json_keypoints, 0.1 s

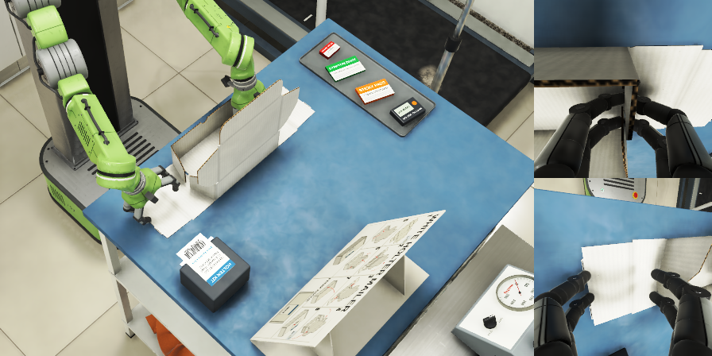R 523 -250 37, 0 39 -92, 0 92 39, 84, tips 18 -52 146, 18 47 146, -18 47 147, -18 -52 146. L 539 88 19, 30 1 -95, 4 100 2, 0, tips 19 10 141, 18 -3 142, -18 -6 140, -18 8 140. Base. Camera 1257 -806 1581, -32 43 -84, 73 68 7
{"right": {"points": [523.0, -296.4, 148.1, 522.3, -298.1, 17.3, 522.7, -202.3, 57.3], "thumb": [18.5, -52.4, 146.5], "index": [18.4, 47.4, 146.4], "middle": [-18.4, 47.4, 146.7], "ring": [-18.4, -52.1, 146.5]}, "left": {"points": [502.9, 86.8, 133.1, 539.6, 97.8, 18.9, 538.9, 77.8, 18.5], "thumb": [18.8, 9.7, 141.1], "index": [18.4, -3.1, 141.8], "middle": [-18.4, -6.0, 140.1], "ring": [-18.4, 7.8, 139.8]}, "base": [0.0, 0.0, 0.000]}

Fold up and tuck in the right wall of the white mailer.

{"right": {"points": [524.3, -247.7, 148.4, 523.4, -250.8, 18.5, 523.9, -158.0, 54.4], "thumb": [18.5, -47.6, 146.8], "index": [18.4, 48.1, 146.3], "middle": [-18.4, 48.3, 146.3], "ring": [-18.4, -47.5, 146.7]}, "left": {"points": [501.0, 86.6, 118.1, 537.7, 97.2, 3.9, 537.0, 77.2, 3.5], "thumb": [18.7, -6.7, 132.4], "index": [18.4, 1.3, 143.5], "middle": [-18.4, 5.5, 134.2], "ring": [-18.4, -4.7, 133.8]}, "base": [0.0, -0.1, -0.001]}
